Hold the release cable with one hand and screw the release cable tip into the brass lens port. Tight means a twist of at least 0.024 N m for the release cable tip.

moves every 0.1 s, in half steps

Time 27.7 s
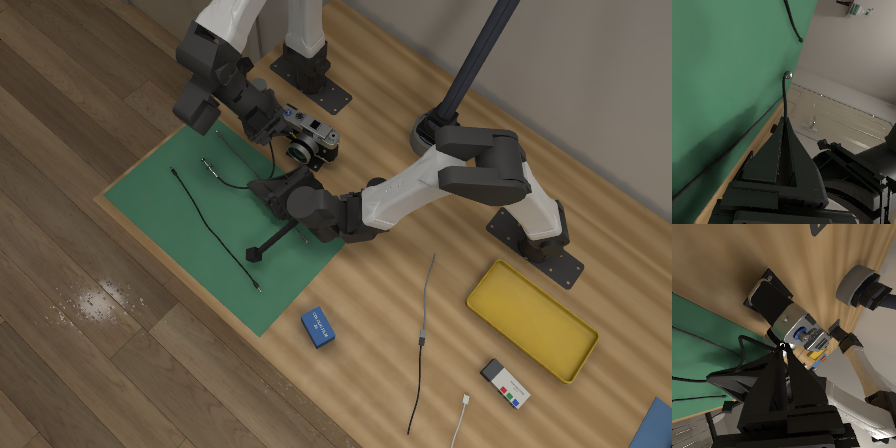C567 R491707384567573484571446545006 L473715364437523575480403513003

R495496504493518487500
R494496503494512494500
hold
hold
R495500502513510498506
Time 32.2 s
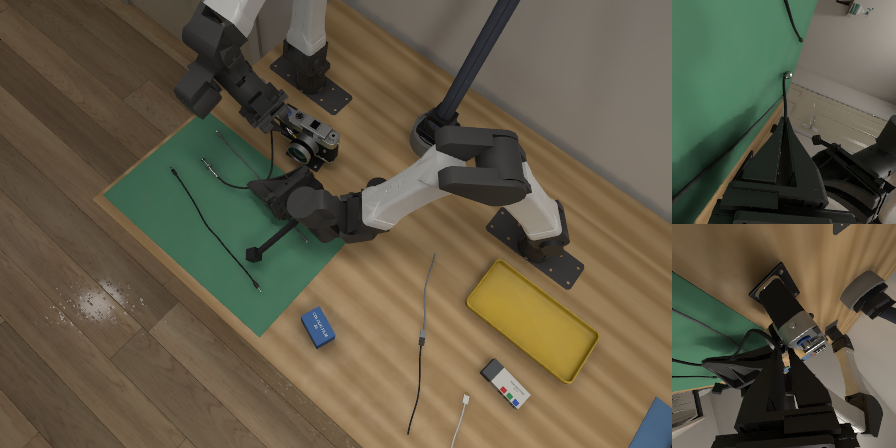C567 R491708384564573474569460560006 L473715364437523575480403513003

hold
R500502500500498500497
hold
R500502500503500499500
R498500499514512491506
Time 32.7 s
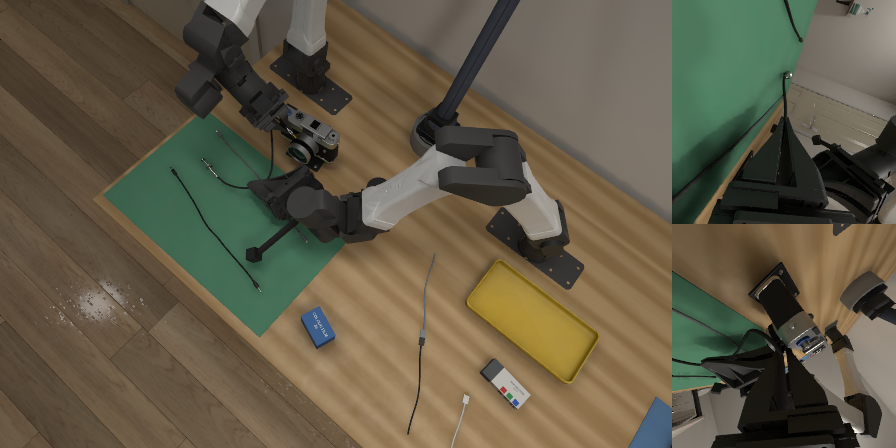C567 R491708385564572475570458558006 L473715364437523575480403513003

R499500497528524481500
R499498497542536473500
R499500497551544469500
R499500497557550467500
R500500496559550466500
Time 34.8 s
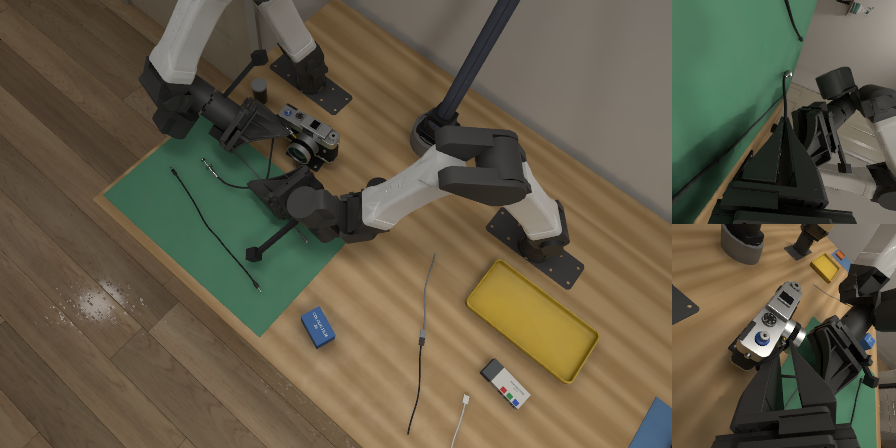C567 R491707384583546469502441419014 L473715364438523575481403513003

hold
R500504500499498502500
R502502501485486510500
R499502502471474521500
R499500502457460529500
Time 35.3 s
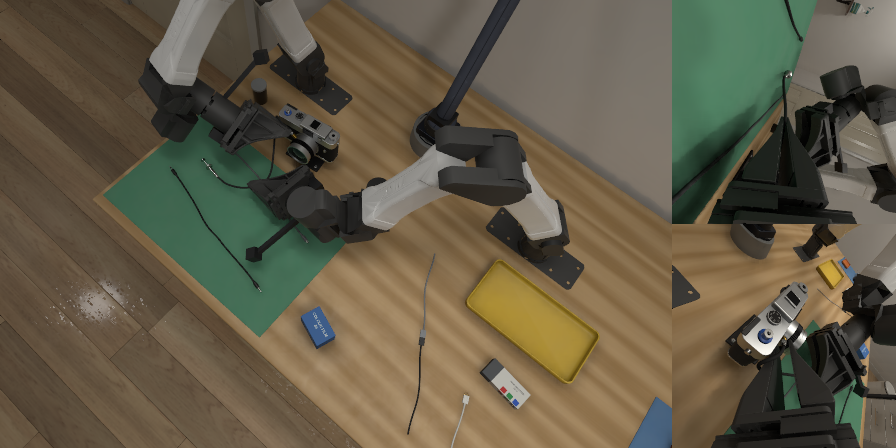C567 R491708384583549472516432428014 L473715364438523575480403513003

R499498502448454533500
R499498502443450535500
R497498501440450536500
R500500500441450534500
R502500501443450535500
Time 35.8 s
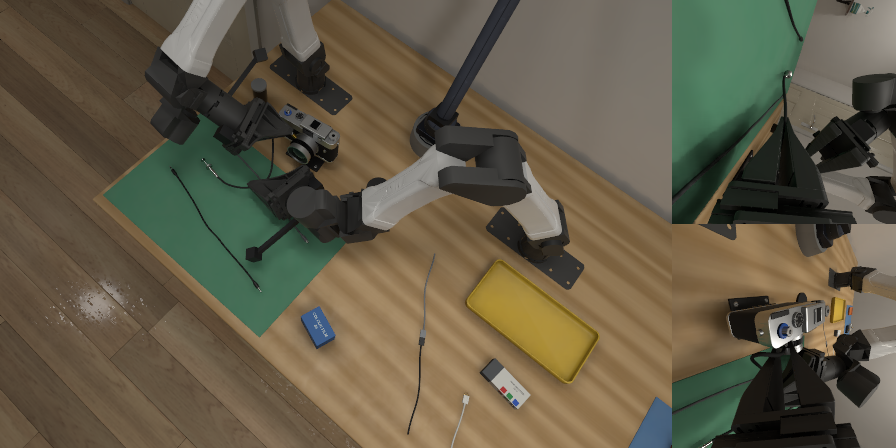C567 R492708384577560479558420483014 L473715364438523575481403513003

R499500502443450535500
R499500502443452535500
R500502504443450535500
R501502503443450533500
R499502502451458528500
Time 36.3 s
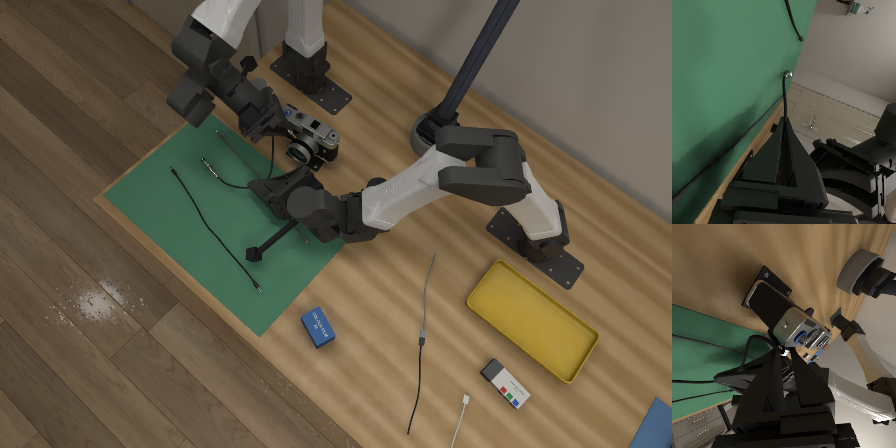C567 R491708384567571477572448546014 L473715364438523575480403513003

R501502503464468521496
R501500503479480514500
R501500503492492507497
hold
R499502502502500501500
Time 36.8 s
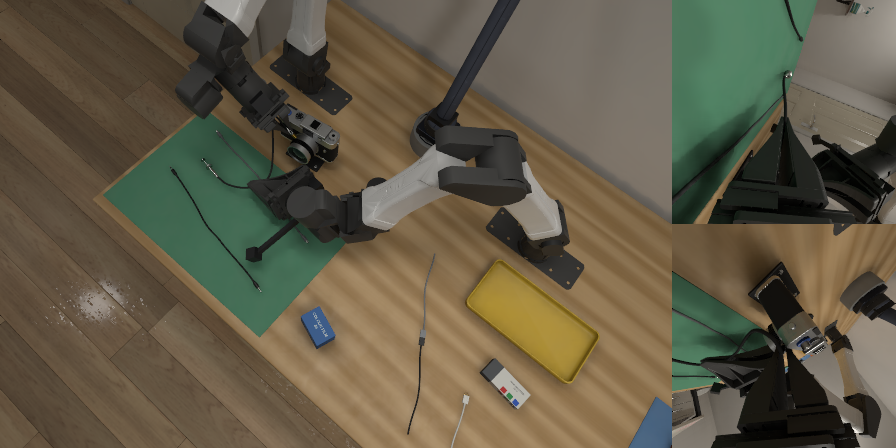C567 R491708384564572474569460560006 L473715364438523575480403513003

R500500500514512491500
R498498499530526482497
R498498499544538474500
R498498499554544468500
R499498497557548465506
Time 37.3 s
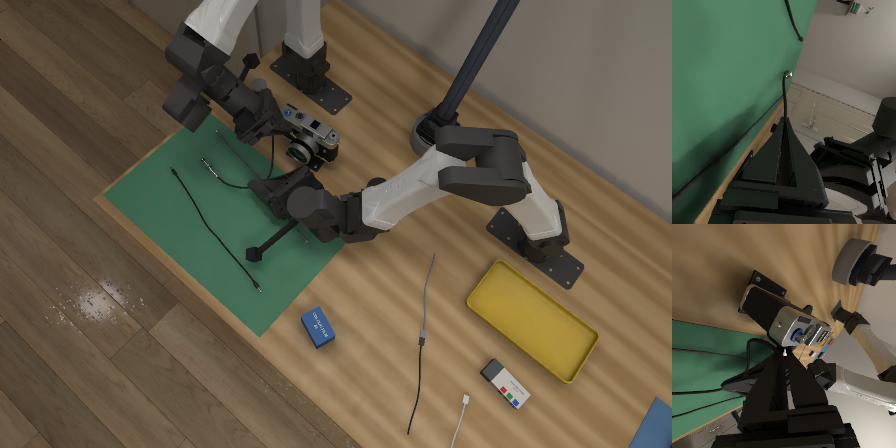C567 R491707384571567479570432523006 L473715364438523575480403513003

R499498497557550465500
R499498497557550467500
R501498498557550465500
R503500499558550463500
R502500501558548463500
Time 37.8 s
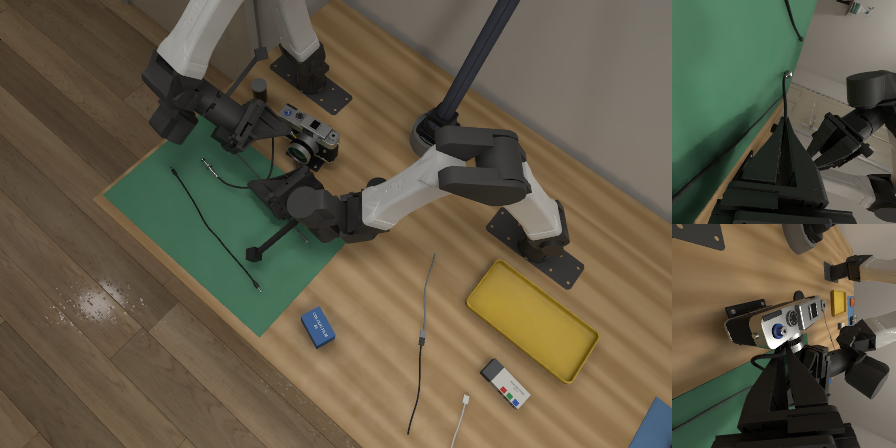C567 R491707384580555477543420458006 L473715364438523575480403513003

R503502499558548463500
R503502499557548465500
R503502499550542470500
R503502499540532476510
R501502498524520486508
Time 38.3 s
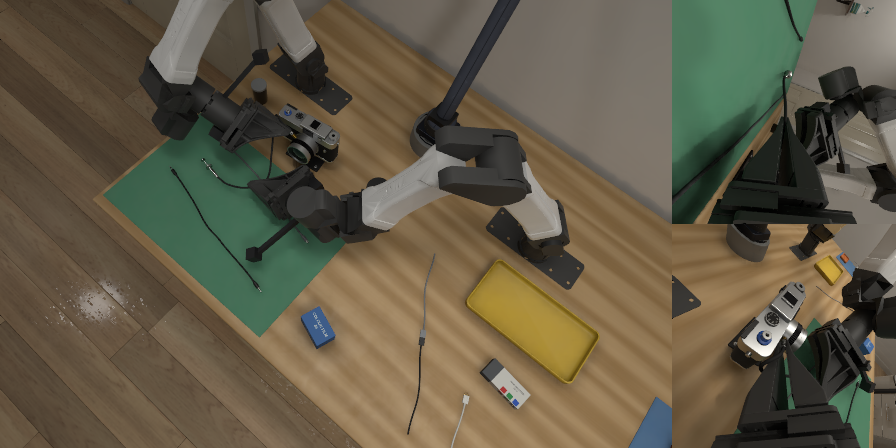C567 R491707383583547469504440420015 L473715364438523575481403513003

hold
R502502505
R502502505500498500500
R502500505489486508500
R502500505473472517500
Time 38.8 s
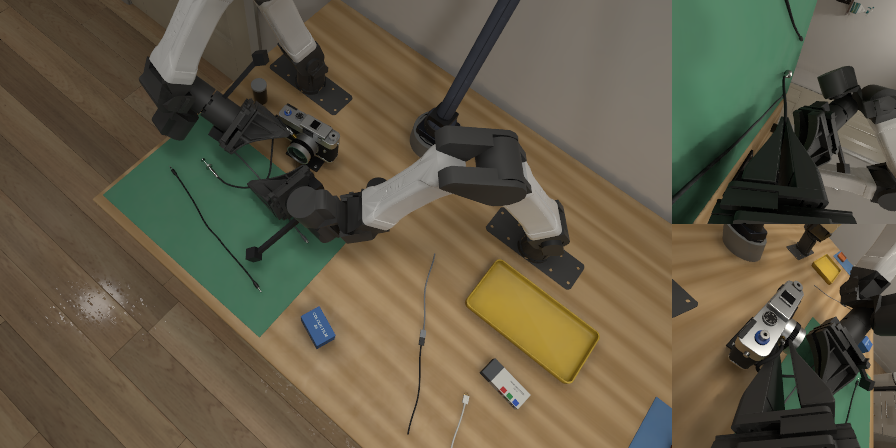C567 R491707384583547470508437423014 L473715364438523575481403513003

R500498504458460527500
R501498503448454533500
R499498502443452535500
R497500501443450535500
R499500502443450535500
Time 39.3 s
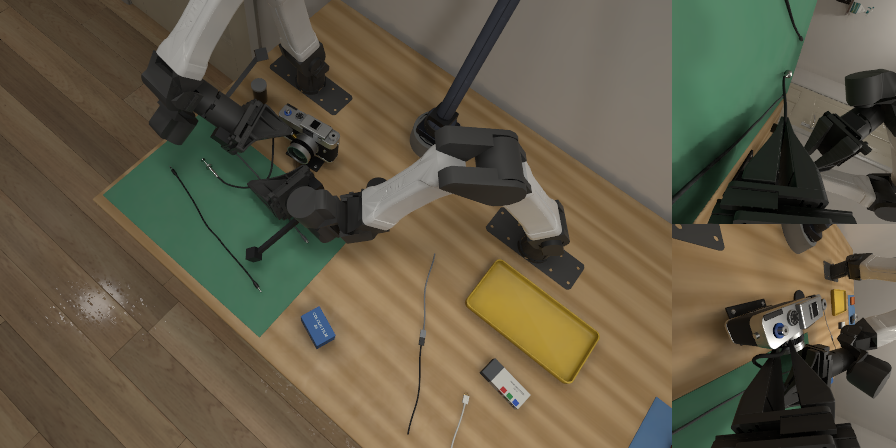C567 R491708384579558478551420470014 L473715364438523575481403513003

R501500503443450535500
R501500503441450534500
R501502503441450534500
R501502503443450535500
R500502500445452534500
